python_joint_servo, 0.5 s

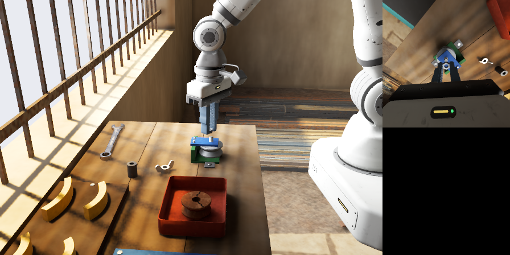R joints 12 11 129 0 40 -145, 434 -81 76, 1 0 -100, 73 68 0, 16. Torso joints 341. Camera 551 766 456, -8 -91 -41, -100 9 -1
arm.servo_j([0.211, 0.193, 2.247, -0.004, 0.695, -2.530])
arm.gripper.move(0.016)
torso.move(0.341)

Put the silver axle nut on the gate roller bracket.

arm.servo_j([0.202, 0.187, 2.266, 0.000, 0.686, -2.524])
arm.gripper.move(0.010)
